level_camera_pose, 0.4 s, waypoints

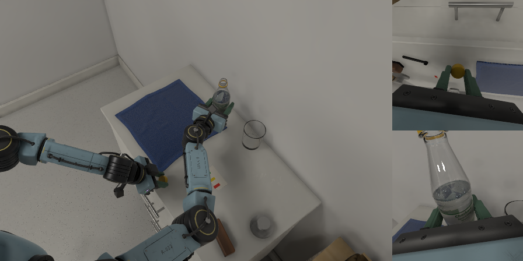R 104 866 696, 50 17 85, 86 -1 -51, 58. L -105 960 435, 52 83 22, -38 -1 93, 31. Camera 1006, 1 83 55, 100 -1 0
R526717424550517585586499449058 L474740359552583522462499593031

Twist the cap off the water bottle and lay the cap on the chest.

R526716424550517585586499449055 L475743359549583526453499589026
